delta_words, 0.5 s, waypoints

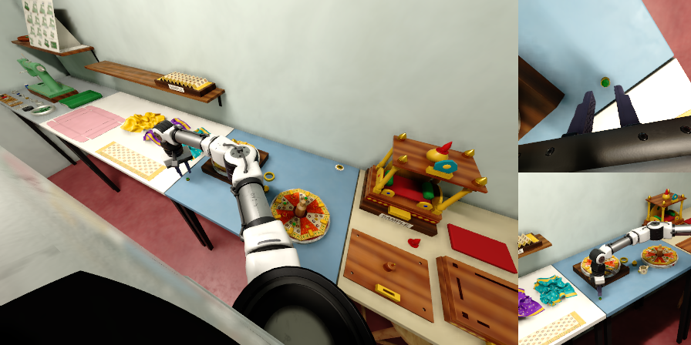R -345 595 538, 0 100 0, -83 0 -55, 29. Base. Camera 1449, 0 74 67, 100 0 0

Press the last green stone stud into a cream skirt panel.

R down 37 near 3 ccw 4 B500500500
